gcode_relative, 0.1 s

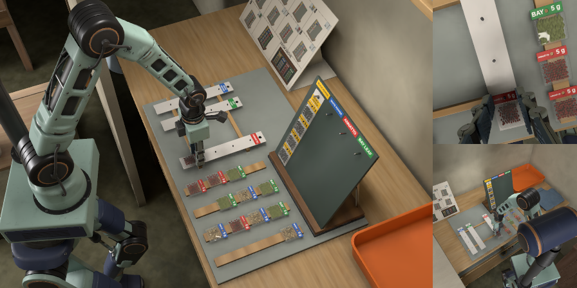R 383 174 54, 0 0 -100, 30 -95 0, 36. Base. Camera 416 -723 1303, 2 60 -80, 100 -7 -3

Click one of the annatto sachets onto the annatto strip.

G91 G1 X-0.1 Y-0.2 Z-1.1 A0.0 B0.0 C0.0 S57.0
